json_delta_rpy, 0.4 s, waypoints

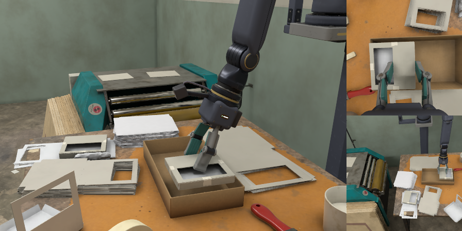R 542 145 71, 41 -2 -91, -5 -100 0, 52. Camera 796 757 402, -30 -89 -34, -95 31 0

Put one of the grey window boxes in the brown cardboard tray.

{"arm": {"position": {"x": -0.3, "y": -1.2, "z": -39.4}, "rotation": {"roll": 0.1, "pitch": -0.1, "yaw": 0.0}, "grip": 0.48}}
